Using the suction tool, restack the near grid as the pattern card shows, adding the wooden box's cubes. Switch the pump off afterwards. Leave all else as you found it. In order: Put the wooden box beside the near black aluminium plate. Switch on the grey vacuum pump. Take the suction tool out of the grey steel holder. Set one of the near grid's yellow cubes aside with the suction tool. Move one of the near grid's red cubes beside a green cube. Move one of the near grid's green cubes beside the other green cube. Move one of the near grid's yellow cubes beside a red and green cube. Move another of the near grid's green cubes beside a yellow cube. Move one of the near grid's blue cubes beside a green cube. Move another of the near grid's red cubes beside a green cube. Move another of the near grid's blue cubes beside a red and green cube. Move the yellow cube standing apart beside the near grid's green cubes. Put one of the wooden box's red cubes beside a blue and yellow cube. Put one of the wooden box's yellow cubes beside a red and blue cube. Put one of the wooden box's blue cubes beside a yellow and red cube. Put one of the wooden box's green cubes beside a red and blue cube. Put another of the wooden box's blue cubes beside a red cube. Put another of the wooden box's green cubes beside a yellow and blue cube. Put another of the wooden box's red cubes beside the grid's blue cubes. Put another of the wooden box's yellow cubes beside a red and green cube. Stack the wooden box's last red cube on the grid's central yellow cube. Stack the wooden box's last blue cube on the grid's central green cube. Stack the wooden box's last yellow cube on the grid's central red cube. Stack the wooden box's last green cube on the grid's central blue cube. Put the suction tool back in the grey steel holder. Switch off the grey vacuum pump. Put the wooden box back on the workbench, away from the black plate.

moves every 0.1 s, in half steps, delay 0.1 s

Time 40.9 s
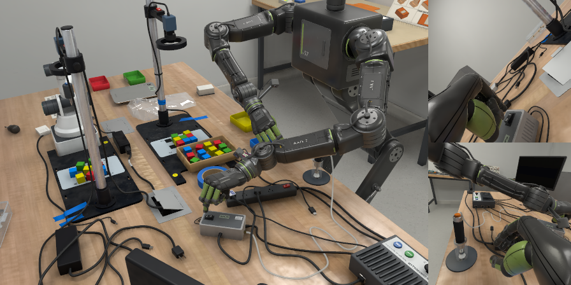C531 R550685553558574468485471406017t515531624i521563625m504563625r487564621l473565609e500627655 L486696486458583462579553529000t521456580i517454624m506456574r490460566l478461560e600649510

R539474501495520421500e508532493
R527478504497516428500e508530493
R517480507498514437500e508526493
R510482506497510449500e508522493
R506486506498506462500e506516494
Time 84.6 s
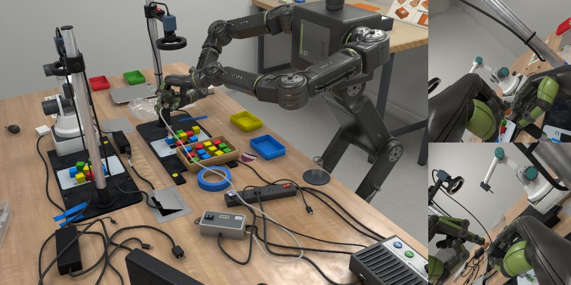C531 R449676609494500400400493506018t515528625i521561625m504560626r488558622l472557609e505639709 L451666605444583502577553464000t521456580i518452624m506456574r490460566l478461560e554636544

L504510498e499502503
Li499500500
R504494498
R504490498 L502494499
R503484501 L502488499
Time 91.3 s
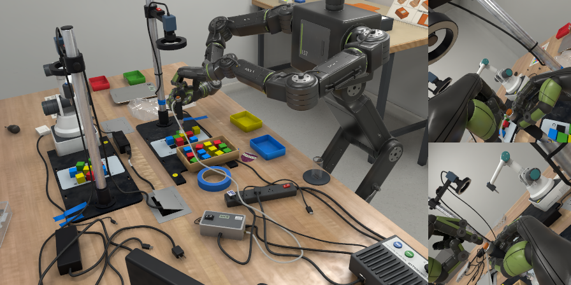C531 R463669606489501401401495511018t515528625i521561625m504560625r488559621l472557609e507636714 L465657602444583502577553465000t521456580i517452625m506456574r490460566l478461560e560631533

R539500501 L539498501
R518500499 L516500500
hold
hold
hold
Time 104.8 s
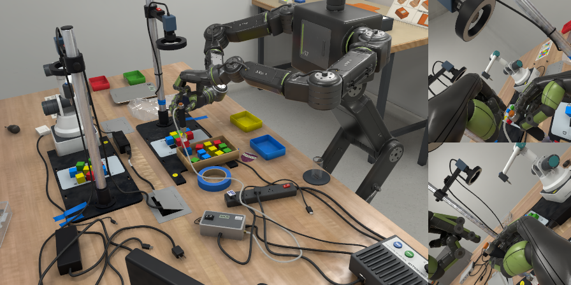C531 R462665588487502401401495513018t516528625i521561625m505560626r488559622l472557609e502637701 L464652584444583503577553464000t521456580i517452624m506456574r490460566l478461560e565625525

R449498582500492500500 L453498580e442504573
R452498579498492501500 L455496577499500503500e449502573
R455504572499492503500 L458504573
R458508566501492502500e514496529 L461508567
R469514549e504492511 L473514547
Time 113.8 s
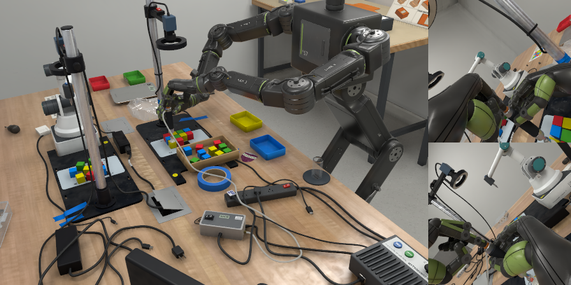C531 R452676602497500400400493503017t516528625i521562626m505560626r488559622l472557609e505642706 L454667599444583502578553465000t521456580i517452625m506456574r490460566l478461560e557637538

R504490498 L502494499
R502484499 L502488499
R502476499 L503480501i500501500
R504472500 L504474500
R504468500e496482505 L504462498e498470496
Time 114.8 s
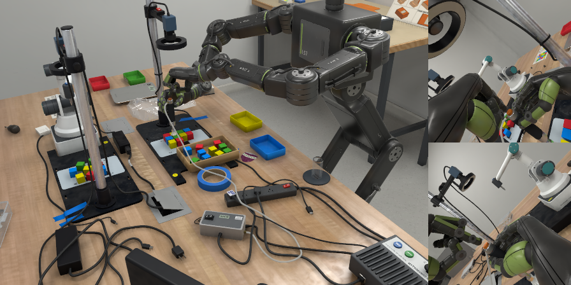C531 R456667598497500400400494503018t515528625i521561626m505560626r488559622l472557609e504637707 L458654594444583501577553465000t521456580i518454624m506456574r490460566l478461560e560627532

R552504444500498500500 L550504445
R532506467 L532506467i500498501
R516504487 L516504487
hold
Li499499500
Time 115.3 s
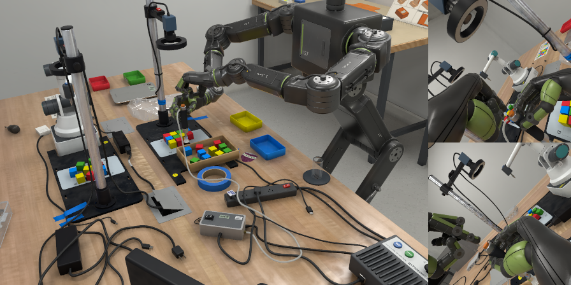C531 R467668586498500400400494502018t515528625i521561626m505560626r488559622l472557609e502641699 L469655582444583502577553465000t521456580i518453624m506456574r490460566l478461560e570628520

hold
R502500499 L502502499
R503514501503500501500 L504516498
R504528500 L504528500501502502500i500498501
R504528500 L503528501
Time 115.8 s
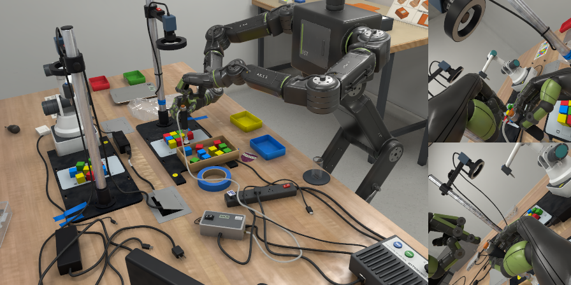C531 R466670586498501400400494502018t515528625i521561626m505560626r488559622l472557609e503642699 L469657583444583502577553465000t521456580i518455624m506456574r490460566l478461560e571630520

R503524501e500510488 L502524499
R501516502 L503516501
R502506499 L503508501
R504494498 L503496501
R504486500 L502484499
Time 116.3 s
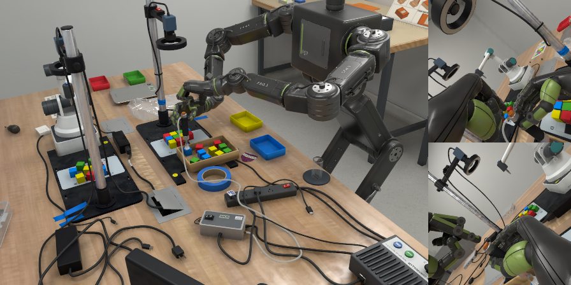C531 R466675586498501400400494502018t515528625i521561626m505560626r488559622l472557609e503644698 L469662583444583502577553464000t521456580i518453624m506456574r490460566l478461560e571634521

R503470501 L502470499
R501458502 L503460501
R500454509 L503456510e493462499
R501460522 L504460523e484466509
R498474551500498500500 L501474552e470492528
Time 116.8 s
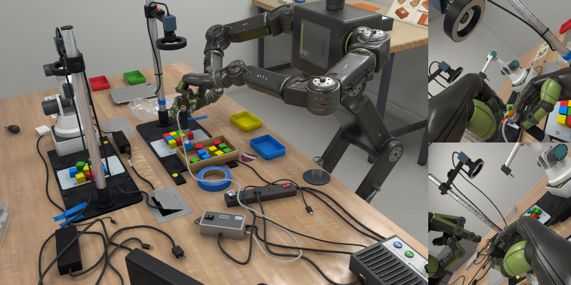C531 R466666588498501400400494502018t515528625i521561626m505560626r488559622l472557609e503639702 L468654584444583502577553464000t521456580i518453624m506456574r490460566l478461560e569626521

R497494574 L498492576e459510543
R497506579 L497504579e460518547
R499514569500498500500 L498514567e465516544
R500514546 L501514543e478514530
R502512524 L504512523
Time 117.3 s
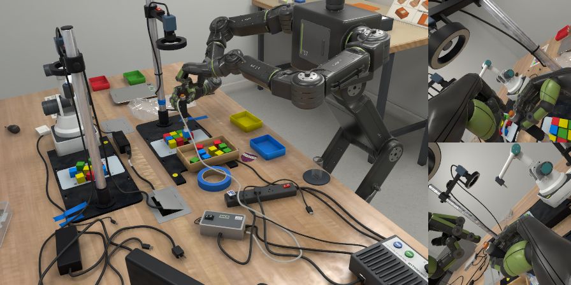C531 R465667606499502400400494501018t515528625i521561626m505560626r488559622l472557609e509636717 L467654603444583502577553464000t521456580i518453624m506456574r490460566l478461560e560629532

L504506507
hold
R504498498
R503498501 L503498501
R503498501
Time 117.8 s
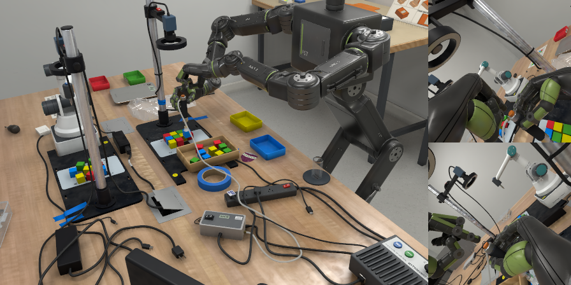C531 R465669608499501400400494500018t515528625i521561626m505560626r488559622l472557609e509637718 L467655604444583502577553465000t521456580i518453624m506456574r490460566l478461560e560631533

R501500502500498500500 L501502502
R500506500 L501510502
R502516499 L502522499500498500500
R502522499 L502530499
R498524501 L498534501500500500500
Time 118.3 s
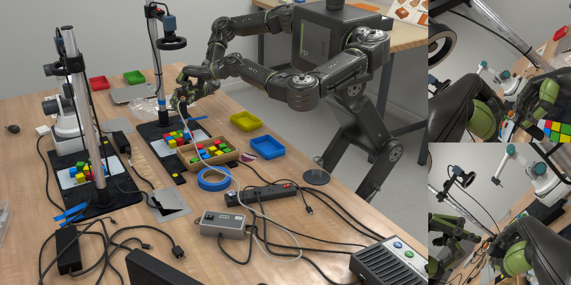C531 R465672608501501400400494499018t515528625i521561626m505560626r488559622l472557609e509639717 L467659605444583502577553465000t521456580i518453624m506456574r490460566l478461560e559634534

R495524503 L496530500
R496514502 L498524501
R502504499 L501514502
L503510501
L504508498
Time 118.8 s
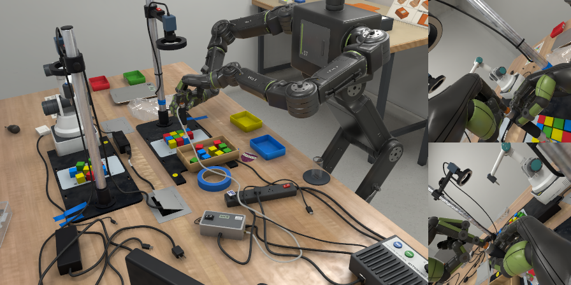C531 R464676609500501400400494499018t515528625i521561626m505560626r488559622l472557609e509640716 L466667605444583502577553465000t521456580i518453624m506456574r490460566l478461560e560639535

hold
R502496499 Li499499500
R502490499e495492496 L502494499
R502484499 L502486499
R502476499i500494498m499494497r500498499 L504480498i499498501
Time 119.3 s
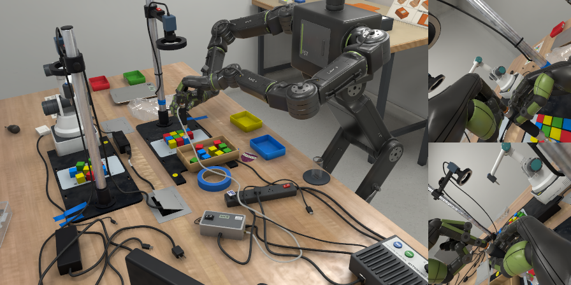C531 R464676609500501400400494499018t515528625i521561626m505560626r488559622l472557609e509639716 L466667605444583502577553465000t521456580i517453624m506456574r490460566l478461560e560638535

R504474498 L504474498
R504470498 L502462499e494468497
R506466499 L505452497
R522468490 L521450489
R540476478 L542456477i500501500
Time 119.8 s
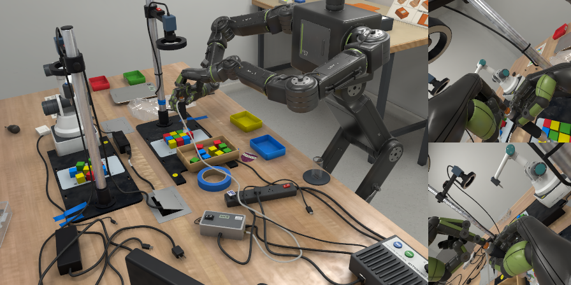C531 R465668609500501400400494500018t515528625i521561625m503560625r487559621l472557609e509636718 L467657605444583502577553465000t521456580i517451625m506456574r490460566l478461560e560631533

R564484463 L564474463
R582492453e487510473 L580490454
R587498450 L585498451
R583498452 L583498452e562494446
R583500455498500501500 L582500453
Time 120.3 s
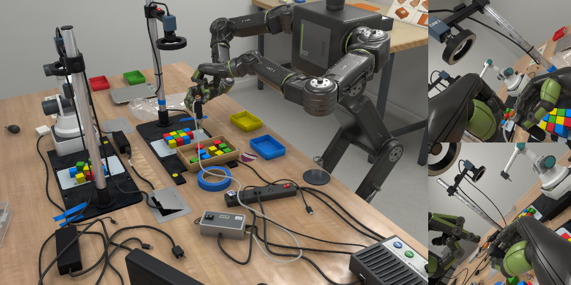C531 R484666597500502400400494500018t515528625i521561625m503560625r487559621l472557609e506640711 L485653594444583502577553465000t521456580i517453624m506456574r490460566l478461560e574630517

R576500459 L576502459
R555502468 L556506469
R535504481 L535508481
R517504493 L517504493
R504500500
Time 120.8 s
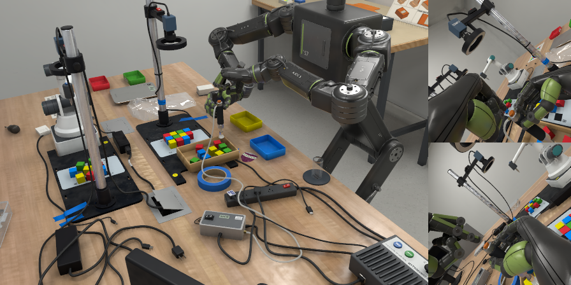C531 R499668589500501400400494500018t515528625i521561625m503560625r487559621l472557609e505646703 L501654585444583502577553465000t521456580i517453624m506456574r490460566l478461560e586631510

hold
hold
R504512498 L502514499
R503528496e500512488 L502530499
R502532499e501512490 L502534499
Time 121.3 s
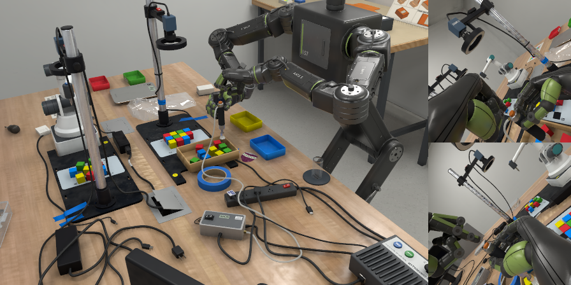C531 R499670588500501400400494500018t515528625i521561625m503560625r487559621l472557609e505647702 L501657585444583502577553465000t521456580i517453624m506456574r490460566l478461560e587634510

R503526501e502512492 L502526499
R503518501 L503518501
R503508501 L503510501
R501496502 L501496502
R500486500 L501484502
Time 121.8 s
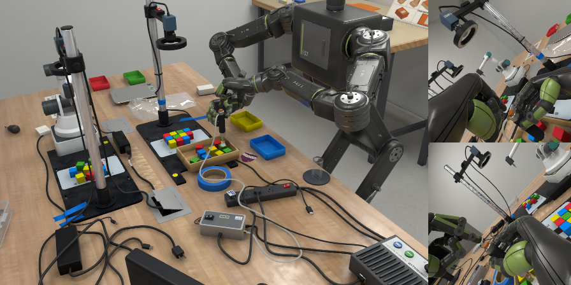C531 R499675588500501400400493500018t515528625i521561625m503560625r487559621l472557609e506649701 L500663585444583502577553465000t521456580i517453624m506456574r490460566l478461560e588637510

R500472500 L503470501
R501462502 L501462502e492468498
R495456507 L494456506
R482458517501498502500 L482458517
R457474535501496502500 L460474535
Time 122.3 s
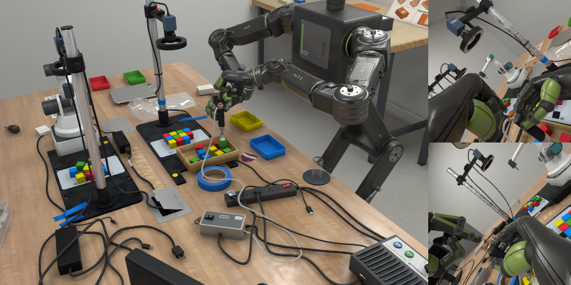C531 R497667589500501400400494500018t515528625i521561625m503560625r487559621l472557609e505644705 L499654586444583502577553465000t521456580i517453624m506456574r490460566l478461560e584630511

R437490552498494501500 L439490551
R428498560497494499500e516466555 L430498559
R430500559500494500500 L431500561500500500500
R434504554500494500500 L437504555e440502558
R443510547500496500500 L446510548e453502551
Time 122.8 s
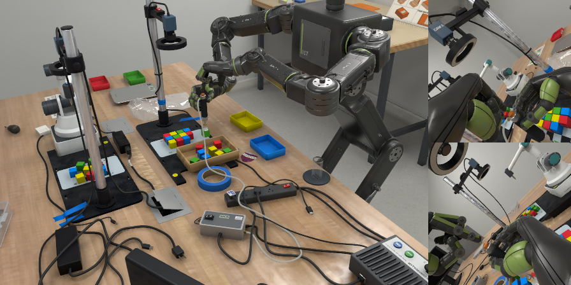C531 R480665604506501400400493494018t515528625i521561625m503560625r487559621l472557609e510636719 L481652600445583502578552465000t521456580i517453624m506456574r490460566l478461560e565630526

R461514533500498500500 L463514532
R478514519500498500500 L478514519
R490508507 L492510507
Rt498514496m501494498r500499500
L504498498
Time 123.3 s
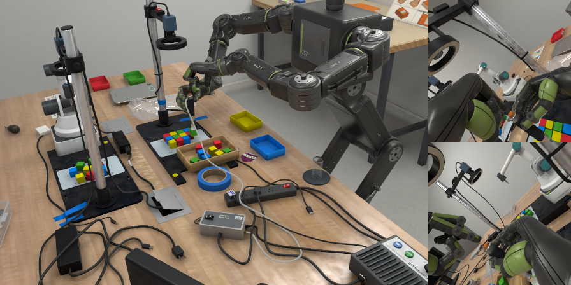C531 R471669610508501400401493492018t515528625i521561625m503560625r487559621l472557609e511636721 L473656607445583502577553465000t521456580i517453624m506456574r490460566l478461560e560632532

hold
hold
R505500502502502499500 L504502500
R505504502504504498500 L505506502
R505514502504504498500 L504518500501500502500
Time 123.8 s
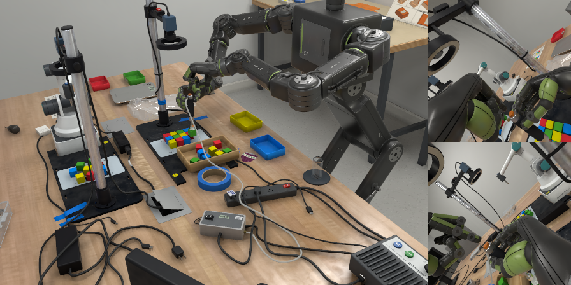C531 R472669611507501400400494493018t515528625i521561625m504561626r487560622l472557609e511636721 L474656607444583502577553465000t521456580i517453624m506456574r490460566l478461560e560632532

R504522500 L503530501
R497526499 L497534499
R494524501 L494532501
R496514502 L496524502
R500504500 L501514502
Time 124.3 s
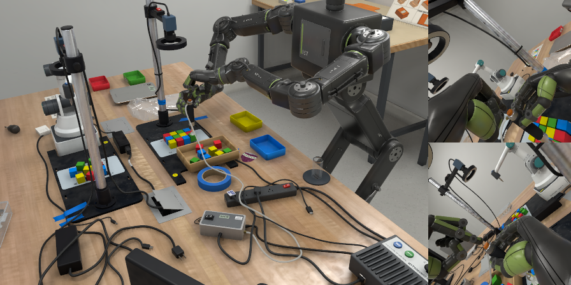C531 R471675611506502400400495494018t515528625i521561625m504561626r487560622l472557609e511638720 L472664607444583502577553465000t521456580i517453624m506456574r490460566l478461560e561638533

L504508500
L504510500
hold
Rt500514496
R502492499 L502494499
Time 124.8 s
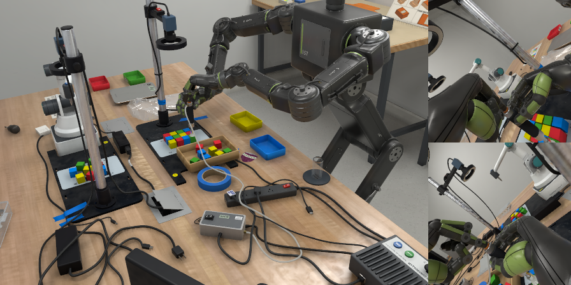C531 R470676611506502400400495494018t514528624i521561625m504561626r487560622l472557609e511639719 L472667608444583502577553465000t521456580i517453624m506456574r490460566l478461560e561641534

R502484499 L502486499i500499500e496484497
R504476498 L504480498
R504474498 L504476498i500498501
R502470499 L504464498
R503468496 L502452495i499497501
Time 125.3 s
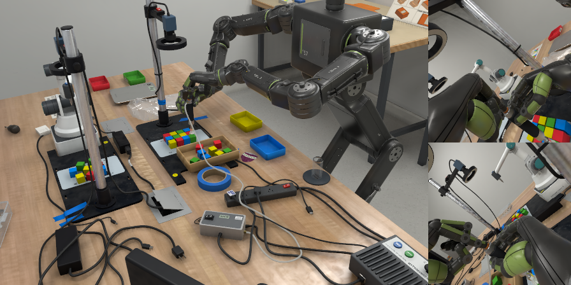C531 R470672611506502400400495494018t514528624i521561625m504561626r487560622l472557609e511637721 L472663608444583502577553465000t521456580i518453624m506456574r490460566l478461560e560636533

R508468477 L508450477
R516474455e482494476 L516456455i500499500
R526484427500498500500e470506446 L523472426i500501500
R531494406e466516430 L529490407
R531498401e468518420 L531498401
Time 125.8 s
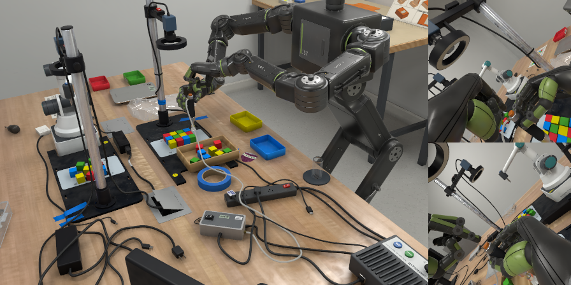C531 R474666599507502400400495493018t515528624i521561625m504561626r487560622l472557609e506637711 L476653596444583502577553465000t521456580i517451625m506456574r490460566l478461560e569630522

R531500410 L528502410
R524504435 L523504433
R516506459500498500500 L516508459
R508502482 L508504482
L503498496
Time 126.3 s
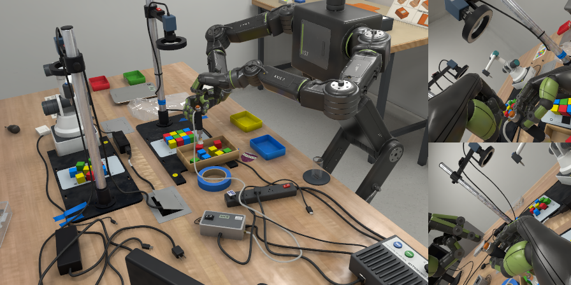C531 R480667580508502400400495492018t515528624i521561625m504561626r487560622l472557609e502641697 L481655576444582503577554465000t521456580i517452625m506456574r490460566l478461560e581629512

R501498502 L501498502
hold
hold
hold
R502514499 L503514501e498500501
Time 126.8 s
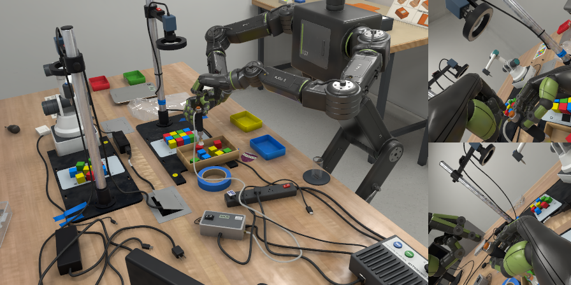C531 R479668580508502400400495492018t515528624i521561625m504561626r487560622l472557609e502641697 L481655576444583502577553465000t521456580i517452625m506456574r490460566l478461560e581629512

R502528499 L503528501499500498500e497510504
R502530499 L503530501e498522505
R501524502 L503524501e500522504
R503518501 L503518501e501512502
R503508501 L503508501
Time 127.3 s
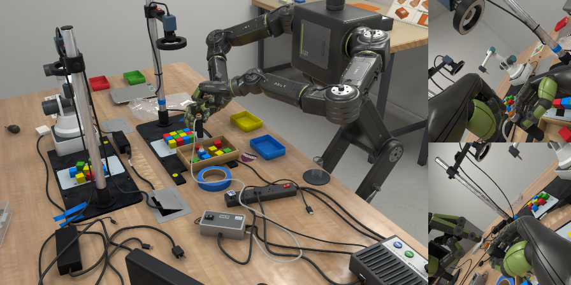C531 R479675580508502400400495492018t515528624i521561625m504561626r487560622l472557609e503645695 L481662576444583502577553465000t521456580i517452625m506456574r490460566l478461560e581633513

R503496501t501514497m501493497r501498499 L503498501
R503488501 L503486501
R502472499 L502470499
R499460503 L501460502
R494454510500502500500 L493456508
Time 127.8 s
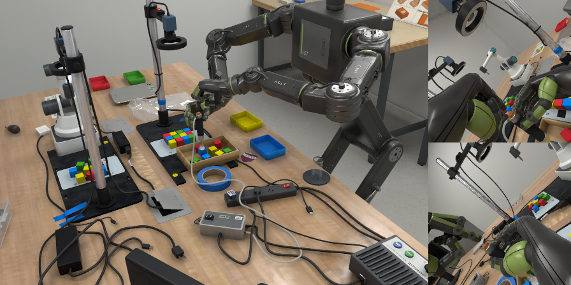C531 R479671580508502400400495492018t516528625i521561625m504560625r488559621l472557609e503644696 L481658576444583502577553465000t521456580i517452625m506456574r490460566l478461560e581631512

R482458521 L484460520
R460474540500502500500e502474533 L463474541
R443490558e508478544 L442490561
R438504566500504500500 L437504564
R443512558 L445510557e444508556
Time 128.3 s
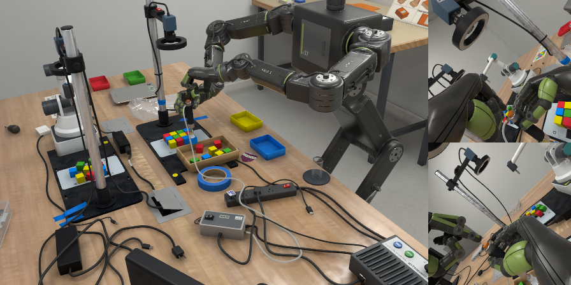C531 R467665592505502400400495495018t516528625i521561625m504560625r488559621l472557609e504637707 L469652588445583502578552465000t521456580i517452625m506456574r490460566l478461560e568626522

R461514542500502500500 L463514541e459510545
R480512522501502502500 L480514522e477512529
R495508507 L495510507e488510516
Rt499514496m500493497r499500500 L501502502
hold
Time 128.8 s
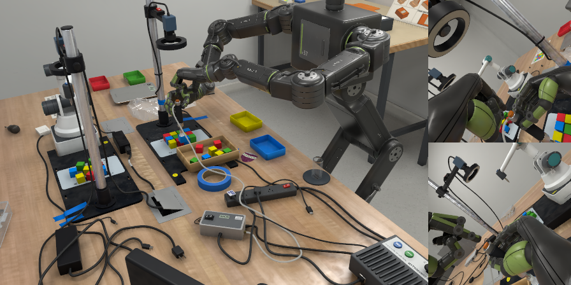C531 R461669598504503400400495496018t516528625i521561625m504560625r488559621l472557609e505638710 L463656595445583502578552465000t521456580i517452625m506456574r490460566l478461560e562628529

hold
hold
hold
hold
R501500497498500501500 L503500496499500503500
R501504497496500500500 L503506496
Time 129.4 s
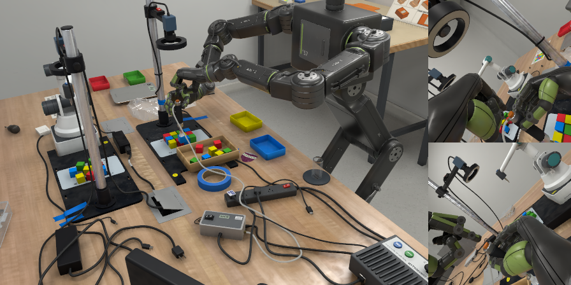C531 R461669598504502400400495496018t515528625i521561625m504560625r487560621l472557609e505639709 L463656595444583502577553465000t521456580i517452625m506456574r490460566l478461560e562629529

R502514499 L504520498
R502524499 L502530499
R501526502 L502534504
R501522506 L501532506
R503514505 L500524504
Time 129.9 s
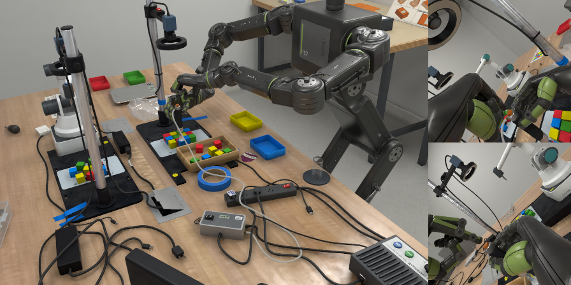C531 R460674598504501400400495496018t515528625i521561625m504560625r487560621l472557609e506642708 L463663595444583502577553465000t521456580i517452625m506456574r490460566l478461560e562635530

R503506501 L503514501
L504510500
L504510498
L502506499i500501500
L503500501
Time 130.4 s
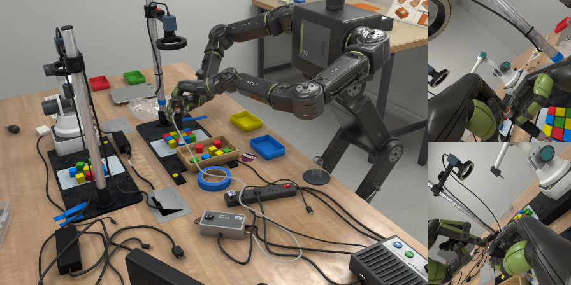C531 R460676599504501400400495496018t515528625i521561625m504560625r487560621l472557609e506643708 L462667595444583502577553465000t521456580i517452625m506456574r490460566l478461560e563638531

R502490499 L503494501
R502484499 L502486499
R502476499 L504480498i500499500
R504472498 L504476498
R502470499 L504464498e495470496
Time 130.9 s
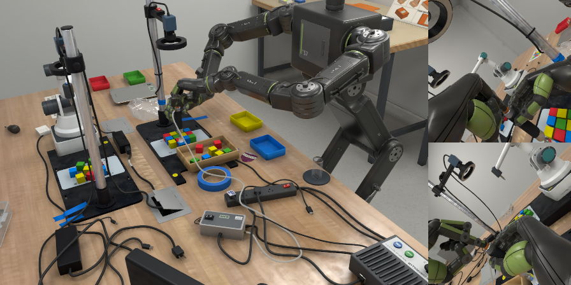C531 R460673599504501400400495496018t515528625i521561625m504560625r487560621l472557609e506641709 L462664595444583502577553465000t521456580i517453624m506456574r490460566l478461560e562635531

R504468495e495482503 L504452495e495460496
R510468476500496500500 L512450475e511462478
R520472453500488500500 L522456452e527466462
R531484424500482500500 L531474424i500498501e545472448
R537494405501480502500 L540490406
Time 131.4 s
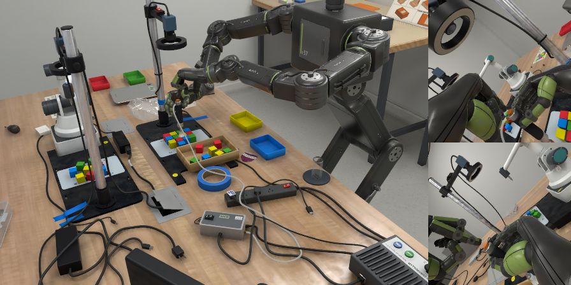C531 R463666592510500400401495490018t515528625i521561625m504560625r487560621l472557609e503639703 L465653588443582502577553464000t521456580i518454624m506456574r490460566l478461560e568626522

R538500399501478502500 L544498401
R538502406500478500500e487508425 L541500407
R529504432500484500500 L531504431
R519504455500490500500 L520506457
R510502481 L511504483
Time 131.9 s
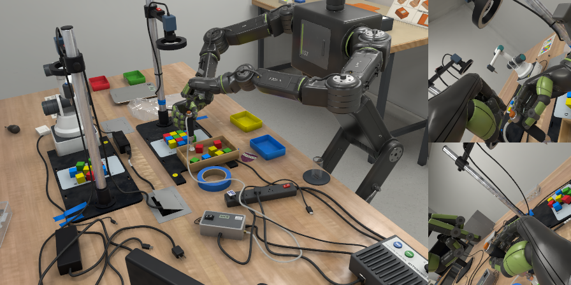C531 R472667569527501404404494473018t515528625i521561625m504560625r487560621l472557609e500641688 L474654566443582502577554465000t521456580i518452624m506456574r490460566l478461560e582624511

L504500498
hold
R501498502
hold
hold
